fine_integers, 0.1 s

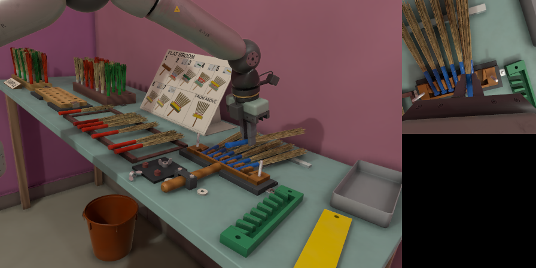R 741 197 99, 22 12 -97, 48 -88 0, 12. Camera 513 -521 373, 13 93 -34, 99 -11 8
74145,19713,9947,-29604,-7482,-3756,1243

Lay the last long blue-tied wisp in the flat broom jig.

77958,18557,7545,-29754,-7119,-3893,43
